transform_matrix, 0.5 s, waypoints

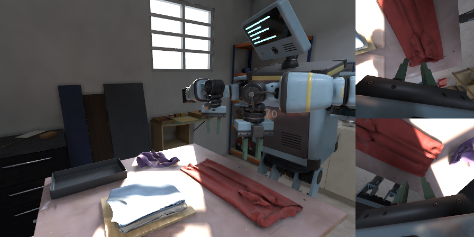R 374 -155 1075, 1 1 -100, 65 -76 0, 33. L 456 112 1069, -1 1 -100, -82 58 1, 33. Base. Camera 976 456 1330, -53 -82 -22, -83 55 -2
right matrix: 0.762 0.647 0.010 0.374 0.647 -0.762 0.006 -0.155 0.012 0.002 -1.000 1.075; gripper: 0.033
left matrix: -0.579 -0.815 -0.010 0.456 -0.815 0.579 0.008 0.112 -0.001 0.013 -1.000 1.069; gripper: 0.033
base: 0.000 0.000 0.000

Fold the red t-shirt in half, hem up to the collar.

right matrix: 0.761 0.649 0.009 0.374 0.649 -0.761 0.007 -0.155 0.012 0.000 -1.000 1.075
left matrix: -0.568 -0.823 -0.014 0.456 -0.823 0.568 0.016 0.112 -0.005 0.020 -1.000 1.069
base: 0.000 -0.020 0.000
